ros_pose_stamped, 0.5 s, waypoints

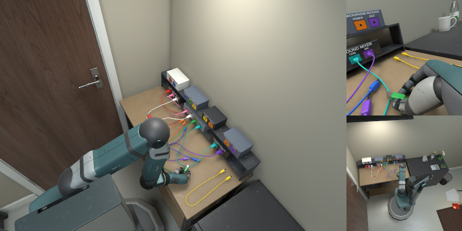R -3 -448 12, 41 -69 -59, -86 -51 0, 2, tips 17 35 124, 16 59 126, 6 44 67. Base. Camera -330 -141 977, 54 -35 -76, -52 -85 3
pose: {position: {x: -0.0025, y: -0.4475, z: 0.0117}, orientation: {x: 0.775, y: -0.444, z: 0.391, w: 0.223}}
gripper: {position: 0.0016}
thumb: {thumb_x: 0.0166, thumb_y: 0.0348, thumb_z: 0.1242}
index: {index_x: 0.0163, index_y: 0.0593, index_z: 0.1256}
middle: {middle_x: 0.0065, middle_y: 0.0437, middle_z: 0.0670}
base: {forward: 0.0000, left: 0.0000, turn_left: 0.000}

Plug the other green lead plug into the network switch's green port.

pose: {position: {x: -0.0028, y: -0.4463, z: 0.0095}, orientation: {x: 0.706, y: -0.437, z: 0.473, w: 0.293}}
gripper: {position: 0.0000}
thumb: {thumb_x: 0.0175, thumb_y: 0.0388, thumb_z: 0.1232}
index: {index_x: 0.0162, index_y: 0.0544, index_z: 0.1236}
middle: {middle_x: 0.0063, middle_y: 0.0436, middle_z: 0.0666}
